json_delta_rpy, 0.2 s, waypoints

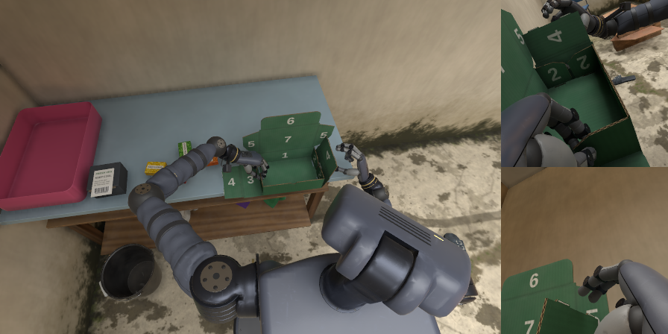R 526 -175 130, 44 90 0, 39 -19 90, 62, tips 15 8 124, 24 85 126, 6 86 125, -10 41 66, -21 39 59. L 507 114 45, -25 -24 -94, -20 96 -19, 0, tips 17 -46 121, 21 -58 123, 3 -59 122, -10 -40 65, -20 -39 59. Base. Camera -15 152 972, 52 -1 -85, -5 -100 -2

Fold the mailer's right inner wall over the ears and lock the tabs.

{"right": {"position": {"x": 7.9, "y": 10.4, "z": -21.7}, "rotation": {"roll": 1.5, "pitch": 0.4, "yaw": 0.5}, "thumb": {"thumb_x": -1.0, "thumb_y": -0.1, "thumb_z": 1.0}, "index": {"index_x": 0.0, "index_y": 0.9, "index_z": 0.0}, "middle": {"middle_x": -0.1, "middle_y": 0.5, "middle_z": -0.1}, "ring": {"ring_x": -0.6, "ring_y": -0.6, "ring_z": 0.2}, "little": {"little_x": 0.3, "little_y": 0.0, "little_z": -0.1}}, "left": {"position": {"x": -0.2, "y": 1.1, "z": -11.7}, "rotation": {"roll": 0.6, "pitch": 2.3, "yaw": 0.1}, "thumb": {"thumb_x": 3.3, "thumb_y": -23.7, "thumb_z": -12.8}, "index": {"index_x": -1.2, "index_y": 14.6, "index_z": -6.6}, "middle": {"middle_x": 1.3, "middle_y": 10.4, "middle_z": -4.8}, "ring": {"ring_x": -0.2, "ring_y": -0.2, "ring_z": 0.1}, "little": {"little_x": -0.4, "little_y": -0.2, "little_z": 0.8}}, "base": {"forward": 0.1, "left": 0.0, "turn_left": 0.0}}
